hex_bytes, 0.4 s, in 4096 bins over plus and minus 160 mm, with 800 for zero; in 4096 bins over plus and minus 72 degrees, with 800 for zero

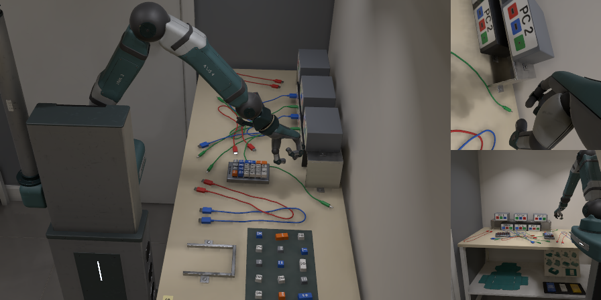R 196 1034 1314, 17 93 -33, 89 1 46, 13, tips 17 27 107, 17 67 108, 7 43 74. Base. Camera 1184, 0 60 80, 100 0 0

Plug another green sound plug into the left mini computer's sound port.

6A8B3CBB9812808832DC5800800800800800800800800800800800800
